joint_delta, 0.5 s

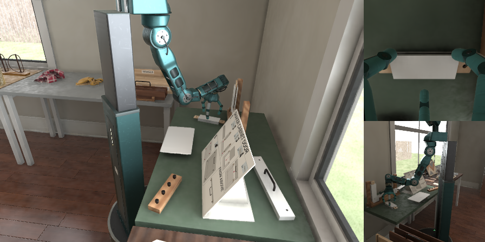R joints 0 19 87 42 -108 94, 474 69 50, 0 0 -100, 15 -99 0, 99, tips 0 -58 153, 50 29 152, -50 29 153. Torso joints 701. Base. Camera -389 -1009 712, 46 76 -47, 86 -51 2

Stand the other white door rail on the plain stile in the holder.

R498497483495516485501t500500500i500500500m500500500 B500500500
